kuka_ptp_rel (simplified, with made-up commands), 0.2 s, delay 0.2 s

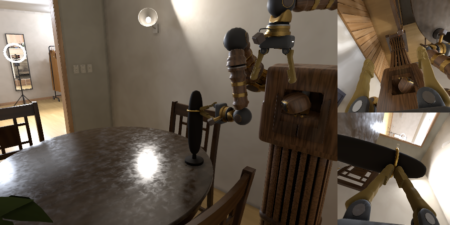R joints 130 -2 16 131 108 94 -86, 302 -364 288, -11 -99 -10, -1 -10 99, 3. L joints 156 -10 39 70 -9 -84 40, 430 -22 486, 0 1 -100, 0 -100 -1, 100. Torso joints 564. Camera 1153 239 575, -69 -67 -27, -70 72 0

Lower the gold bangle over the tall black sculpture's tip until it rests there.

R: PTP_REL {A1 -0.53, A2 -0.12, A3 -0.11, A4 -0.23, A5 -0.05, A6 -0.03, A7 0.31}
R: GRIP(5.5)
